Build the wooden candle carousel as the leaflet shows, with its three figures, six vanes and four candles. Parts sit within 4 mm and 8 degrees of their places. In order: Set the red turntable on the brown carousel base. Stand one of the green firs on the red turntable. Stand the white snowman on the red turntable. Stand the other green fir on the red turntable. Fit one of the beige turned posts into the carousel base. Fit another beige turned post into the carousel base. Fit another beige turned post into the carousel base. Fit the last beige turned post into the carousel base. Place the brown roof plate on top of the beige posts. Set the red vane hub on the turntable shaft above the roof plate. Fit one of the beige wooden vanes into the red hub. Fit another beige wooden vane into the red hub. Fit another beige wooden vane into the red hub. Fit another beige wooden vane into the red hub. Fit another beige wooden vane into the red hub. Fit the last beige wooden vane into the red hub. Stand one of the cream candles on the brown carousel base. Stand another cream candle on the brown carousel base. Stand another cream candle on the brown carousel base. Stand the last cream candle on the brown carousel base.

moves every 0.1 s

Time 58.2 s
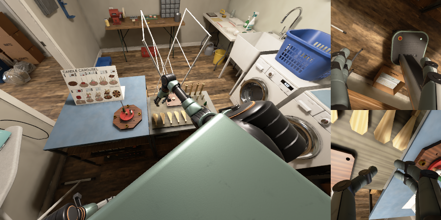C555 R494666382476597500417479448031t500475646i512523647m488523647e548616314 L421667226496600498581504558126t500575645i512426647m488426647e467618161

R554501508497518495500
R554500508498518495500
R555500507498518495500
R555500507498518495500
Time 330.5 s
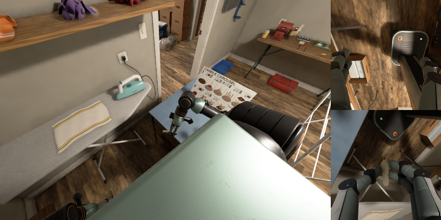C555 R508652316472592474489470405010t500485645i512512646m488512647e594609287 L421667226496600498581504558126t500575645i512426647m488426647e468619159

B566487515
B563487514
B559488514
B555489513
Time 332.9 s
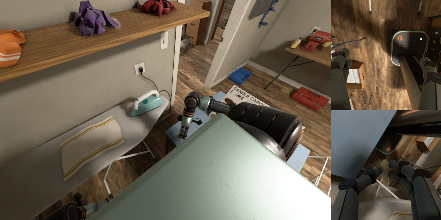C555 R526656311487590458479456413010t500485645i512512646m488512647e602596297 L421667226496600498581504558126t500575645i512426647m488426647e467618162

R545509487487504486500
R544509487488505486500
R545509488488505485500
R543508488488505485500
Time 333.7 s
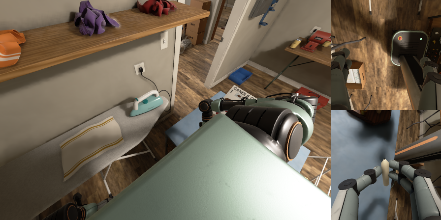C555 R567663299513569429444446437010t500485645i512512646m488512647e611577302 L421667226496600498581504558126t500575645i512426647m488426647e467618162

R550507486491507484500
R550507486492507484500
R551507485494507483500
R553507484495508483500
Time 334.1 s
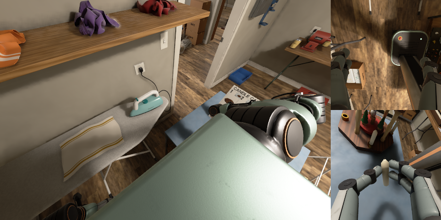C555 R589667293519557420426455450010t500485645i512512646m488512647e613574300 L421667226496600498581504558126t500575645i512426647m488426647e467618162

R553506484495508484500
R553506483496508484500
R551505483498507484500
R552504482499507484500
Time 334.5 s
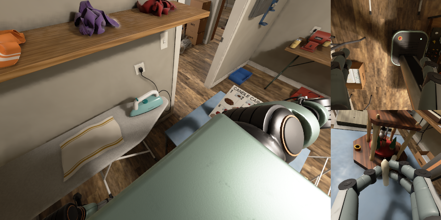C555 R612669285521547415411472463010t500485645i512512646m488512647e614574296 L421667226496600498581504558126t500575645i512426647m488426647e466618162

R551503481498507485500
R550503478497506485500
R546502472496505485500
R542501467495504486500
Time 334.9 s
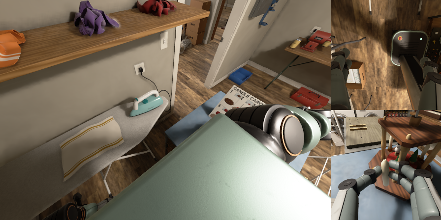C555 R633670274522538410404491473010t500485645i512512646m488512647e615579288 L421667226496600498581504558126t500575645i512426647m488426647e466618162

R532500467494502489500
R523502470494500492500
R512507481496499496500
R504511492498499498500
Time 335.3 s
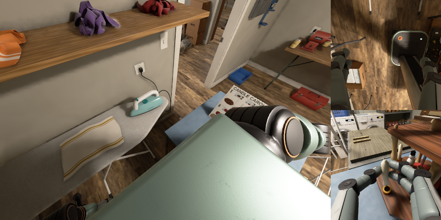C555 R642672264524529407403498475010t500485645i512512646m488512647e613586281 L421667226496600498581504558126t500575645i512426647m488426647e466619162

R499508498
hold
hold
hold
hold
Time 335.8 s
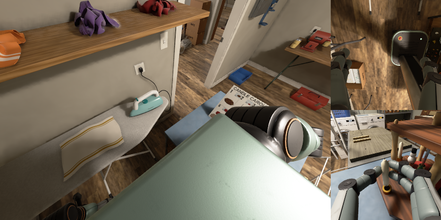C555 R642674264525528407403499474010t500485645i512512646m488512647e611589280 L421667226496600498581504558126t500575645i512426647m488426647e466619162

hold
hold
R499499501
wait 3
R497500501
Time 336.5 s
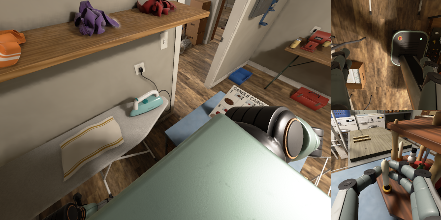C555 R642674264525528407403499474010t500485645i512512646m488512647e611590280 L421667226496600498581504558126t500575645i512426647m488426647e466619162

R496502502
hold
R499501500
hold
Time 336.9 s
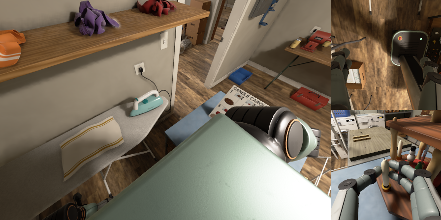C555 R642675265525528407403499474010t500485645i512512646m488512647e611591280 L421667226496600498581504558126t500575645i512426647m488426647e467619162

hold
hold
R499499499
R499499499501500501500
R499500499
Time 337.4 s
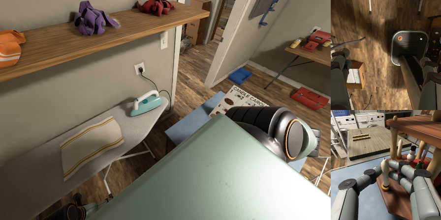C555 R642675265524529408403498474010t500485645i512512646m488512647e611591280 L421667226496600498581504558126t500575645i512426647m488426647e467619162

R499501499500500500500
R499501499
R499501500
R499501500
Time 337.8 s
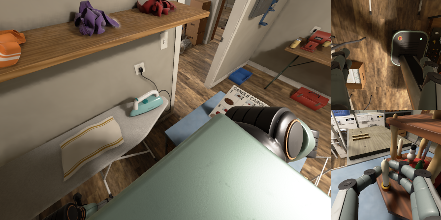C555 R642676265524529407403498474010t500485645i512512646m488512647e610592280 L421667226496600498581504558126t500575645i512426647m488426647e466619162

hold
R499501499
R499502499
R499502500
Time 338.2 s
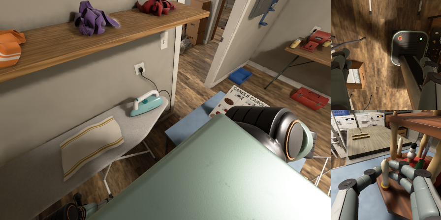C555 R641677264524529407403498474010t500485645i512513646m488512647e609593280 L421667226496600498581504558126t500575645i512426647m488426647e466619162

R499500500
hold
hold
R499501500
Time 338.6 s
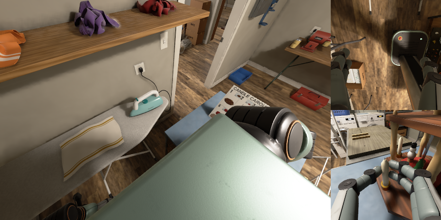C555 R641677264524529407403498474010t500485645i512513646m488512647e609593280 L421667226496600498581504558126t500575645i512426647m488426647e466619162

R499504500
R499505500
R499504499500500501500
R499502499
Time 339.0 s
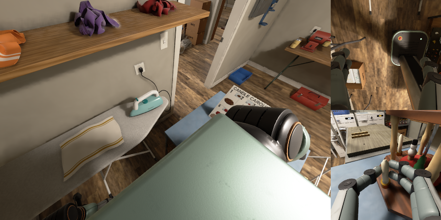C555 R641680264524529407403497474010t500485645i512513646m488512647e607596280 L421667226496600498581504558126t500575645i512426647m488426647e467619162

hold
hold
Ri500498500m500498500
Rt500501500i500499500m500499500
Rt500499500i500501500m500501500
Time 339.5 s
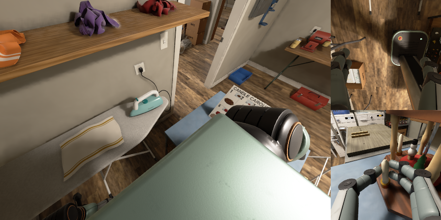C555 R641680264524529407403497474011t500485645i512513647m488512647e607596280 L421667226496600498581504558126t500575645i512426647m488426647e467619162

Rt500498500i500502500m500502500
Rt500496500i500504500m500504500
hold
Rt500498500i500503500m500505500
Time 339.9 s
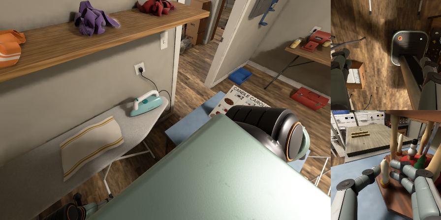C555 R641680264524529407403497474017t500481645i512516647m488515647e607596280 L421667226496600498581504558126t500575645i512426647m488426647e467619162

Ri500502500
R499499501
R498495504i500501500
R497489509
